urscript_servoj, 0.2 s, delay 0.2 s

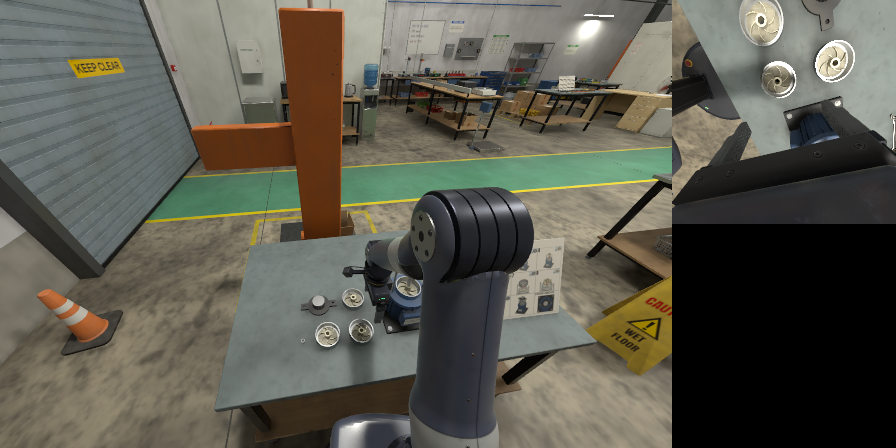R joints -11 33 101 0 46 88, 446 74 941, 0 0 -100, 98 22 0, 104. Torso joints 541. Base. Camera 27 160 1580, 79 6 -61, 8 -100 0
servoj([-0.1893, 0.5708, 1.7648, -0.0012, 0.8080, 1.5380])
rq_move(15)
set_torso([0.541])
set_base([0.000, 0.000, 0.0000])

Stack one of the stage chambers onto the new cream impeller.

servoj([-0.2048, 0.6246, 1.7833, -0.0012, 0.7357, 1.5536])
